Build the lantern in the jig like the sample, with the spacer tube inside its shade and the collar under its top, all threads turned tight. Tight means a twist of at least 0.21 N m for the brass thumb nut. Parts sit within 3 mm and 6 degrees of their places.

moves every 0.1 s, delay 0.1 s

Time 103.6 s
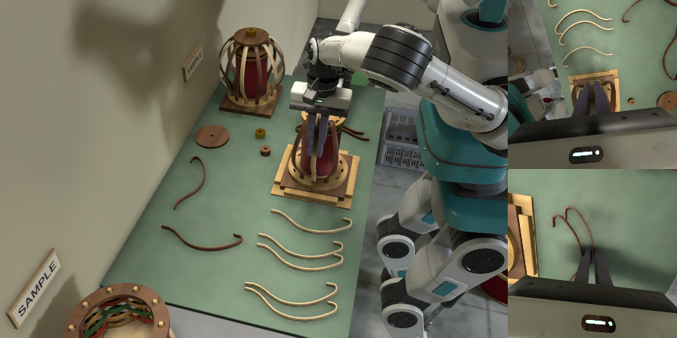C543 R556739559500600500526500596011e591640618 L533700478499600495404500527011e550599416

L500508500
L500507500
L500505500
hold
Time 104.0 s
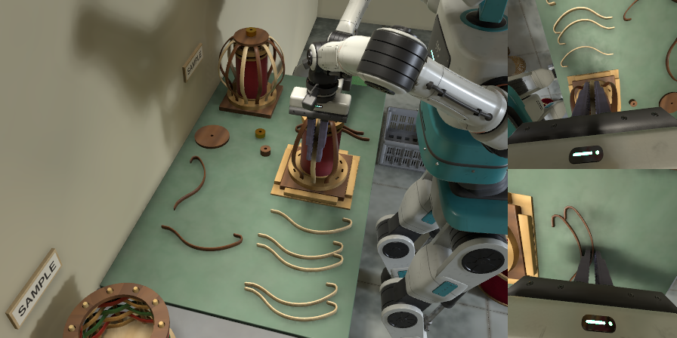C543 R556739559500600500526500596011e591640618 L533704478499600495404500527011e549601417

hold
R500500500500500500489 L500501500500500500517
hold
hold
hold
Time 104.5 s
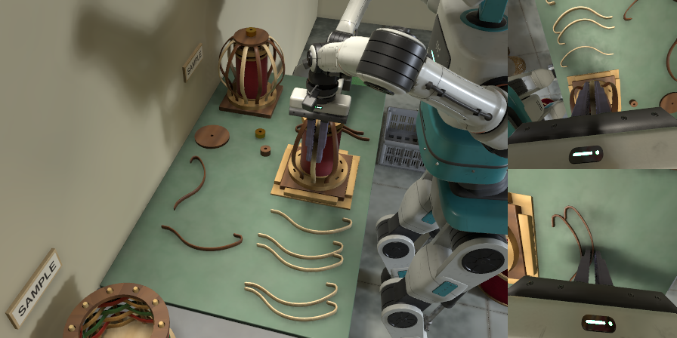C543 R556739559500600500526500596004e591640618 L533704478499600495404500527028e549601417

hold
hold
R500493500 L500493499e505494499
R500480500e504490501 L499481498
R500467500499496501500e511483505 L499467497501501500505
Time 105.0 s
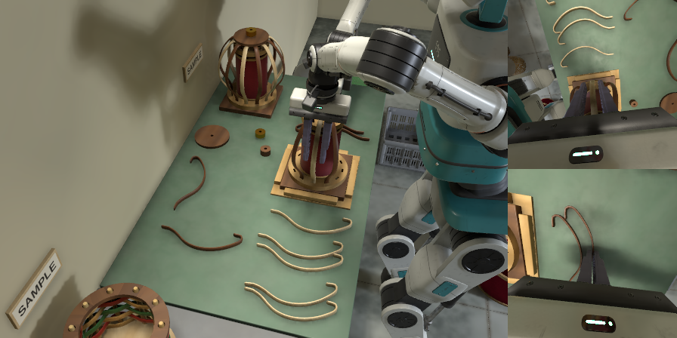C543 R556737559500600500527500596004e592639618 L533702477499600495404500527028e551599416

R499456499496490502500 L499456497502502500500
R499450497493485502500 L500451499503506500509
R500449497491480503500 L500450501506512500500
R499449495490477504500 L501453506510518501505
